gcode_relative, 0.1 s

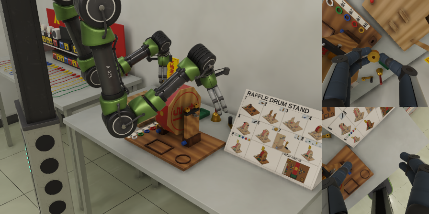R 516 -217 323, 34 -13 -93, -34 -94 1, 101, tips 0 -60 145, 12 58 147, -12 58 147. L 541 290 246, 0 2 -100, 57 82 2, 15, tips 0 15 145, 12 -17 146, -12 -17 146. Base. Camera -217 -1250 905, 39 82 -43, 90 -44 -3

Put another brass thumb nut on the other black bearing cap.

T1 G91 G1 X0.0 Y0.0 Z0.0 A0.0 B0.0 C0.0 S101.8
T2 G91 G1 X-3.4 Y-17.4 Z1.3 A0.0 B-0.4 C-3.4 S0.0
